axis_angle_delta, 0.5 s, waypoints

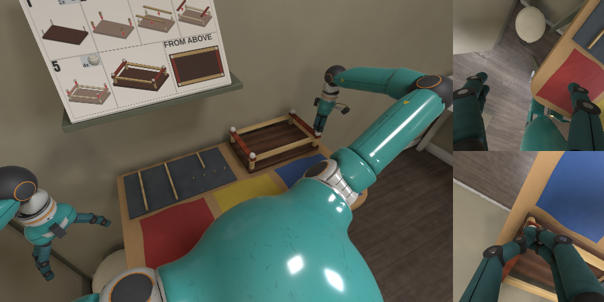R 354 -581 113, 0 -2 -100, -39 92 -2, 0, tips 0 1 140, 12 0 143, -12 -1 143. L 331 330 184, 0 -1 -100, 34 -94 1, 126, tips 0 75 145, 12 -74 147, -12 -74 147. Base. Camera -74 147 719, 61 -38 -69, -55 -84 -3

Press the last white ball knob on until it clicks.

right position: -0.1 0.3 0.5; rotation: 0.77 0.61 0.15 0.7; thumb: 0.0 0.7 -0.5; index: 0.0 -0.4 -0.2; middle: 0.0 -0.5 -0.3
left position: 0.0 0.0 0.0
base: 0.0 0.0 0.0
